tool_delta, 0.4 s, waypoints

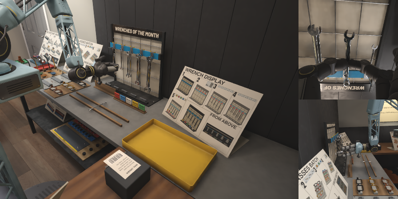R -219 393 1185, 62 4 79, -79 0 62, 0, tips 0 -13 157, 30 109 169, 0 9 160, -30 109 169. Camera 1437, 1 48 88, 100 -3 0

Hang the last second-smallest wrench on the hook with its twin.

R480499500500499500500t500504498i500502499m500496498r500502499
